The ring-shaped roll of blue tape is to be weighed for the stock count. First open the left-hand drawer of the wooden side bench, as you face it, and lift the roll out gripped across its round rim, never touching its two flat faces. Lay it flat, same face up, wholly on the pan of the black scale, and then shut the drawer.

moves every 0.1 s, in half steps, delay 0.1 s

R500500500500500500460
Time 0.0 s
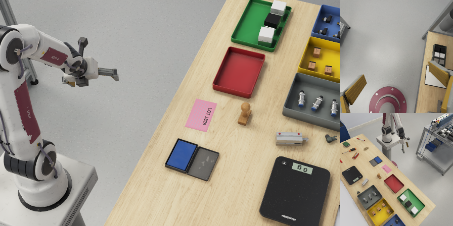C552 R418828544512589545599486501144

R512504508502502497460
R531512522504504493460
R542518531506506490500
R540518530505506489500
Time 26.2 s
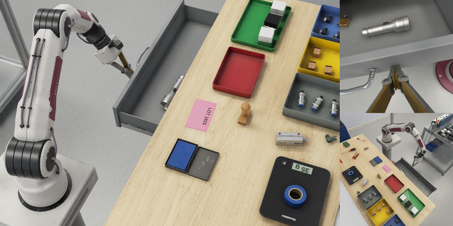C552 R451870582557579476461500408000

R631504444487500473500
R631504444487500473500
R628504444488500471500
R625504445488500474500
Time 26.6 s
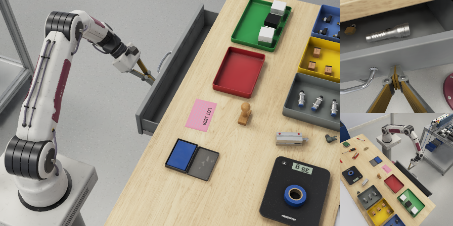C552 R469870574567569471461500408000

R621504449489500476500
R611502452492500483500
R602502456
R591500458
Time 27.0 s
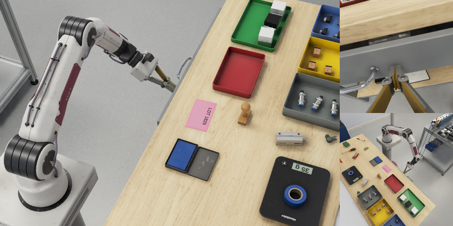C552 R490871565575558468461500408000

R584500461
R574500466
R563500472
R543500480
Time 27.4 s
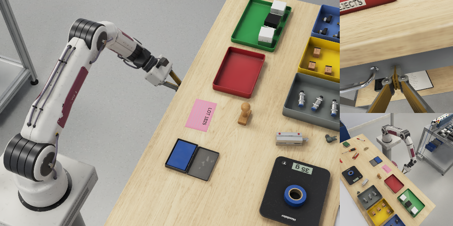C552 R501871560575557468461500408000

hold
hold
hold
R487492506
R467480515
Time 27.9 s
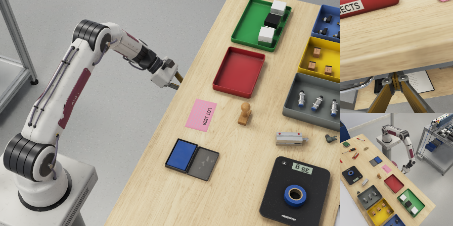C552 R505871559575557468461500408000

R443468526
R427460532
R421456535
R418454535500500500540
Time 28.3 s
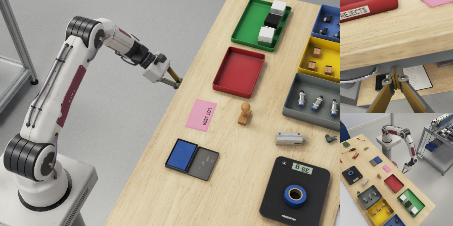C552 R497866562575557468461500408000

R426460531500500500540
R441464526500500500540
R461478516499502502540
R480488509499502502540
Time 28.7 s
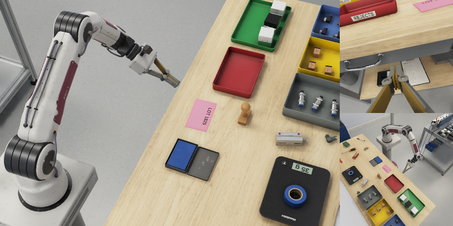C552 R485859567576557468461500408005

R492496505500502500540
R496500502500500500540
R500500500500500500540
R500500500500500500540
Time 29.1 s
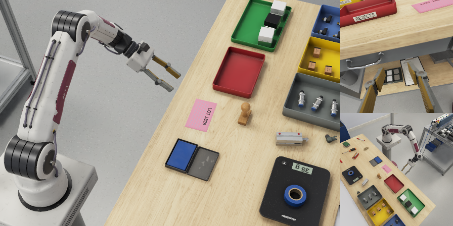C552 R484859568575557468460500408084

R500500500500500500540
R500500500500500500540
R500500500500500500532
hold
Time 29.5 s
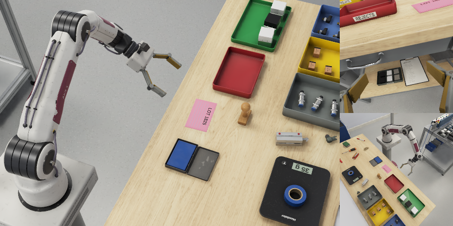C552 R484859568575557468460500408144

hold
hold
hold
hold
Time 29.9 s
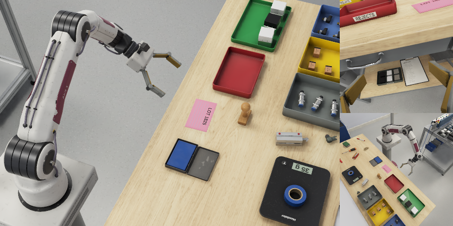C552 R484859568575557468460500408144

hold
hold
hold
hold
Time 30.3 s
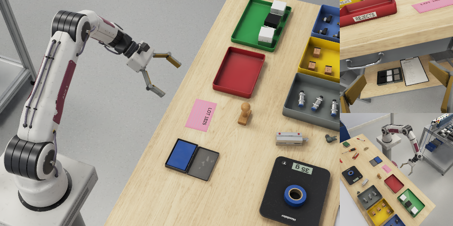C552 R484859568575557468460500408144

done
